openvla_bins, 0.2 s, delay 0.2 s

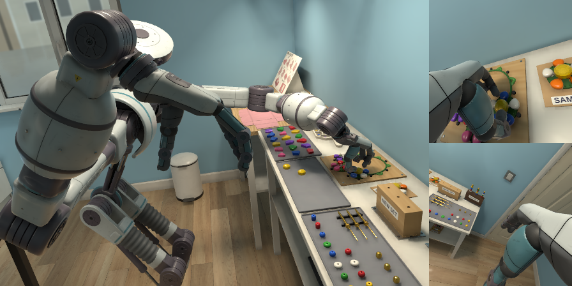R -21 29 598, 14 92 37, 98 -7 -19, 119, tips 21 -14 152, 30 130 154, 6 130 155. L 559 101 1329, 13 92 36, -87 28 -40, 20, tips 24 -30 133, 25 -86 135, 8 -55 93. Camera 1546, -13 -92 -37

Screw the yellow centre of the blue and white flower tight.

128 128 128 128 128 128 255 128 128 128 128 128 128 128 128 128 128 130 128 120 78 107 40 128 127 128 128 129 128 128 128 128
